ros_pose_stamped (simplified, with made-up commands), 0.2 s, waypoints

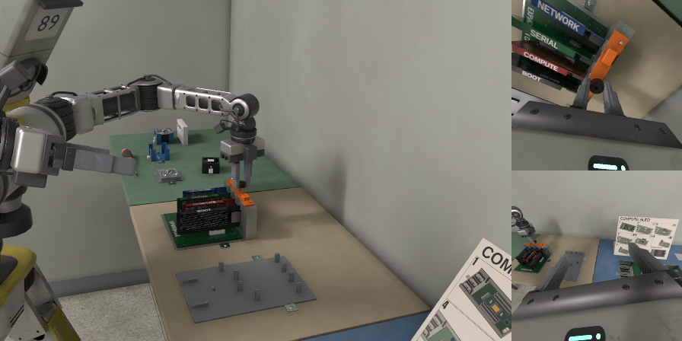R 337 -254 418, 83 48 -29, 54 -81 22, 110. L 475 378 121, 0 0 -100, 78 62 0, 24. Base. Camera 543 -867 665, -2 93 -38, 100 4 5
right_pose: {position: {x: 0.3371, y: -0.2539, z: 0.4177}, orientation: {x: -0.747, y: -0.296, z: -0.589, w: 0.085}}
right_gripper: {position: 0.1100}
left_pose: {position: {x: 0.4754, y: 0.3780, z: 0.1214}, orientation: {x: -0.435, y: -0.900, z: 0.001, w: 0.001}}
left_gripper: {position: 0.0244}
base: {forward: 0.0000, left: 0.0000, turn_left: 0.000}

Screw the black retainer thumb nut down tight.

left_pose: {position: {x: 0.4756, y: 0.3782, z: 0.1214}, orientation: {x: -0.640, y: -0.768, z: 0.001, w: 0.001}}
left_gripper: {position: 0.0204}
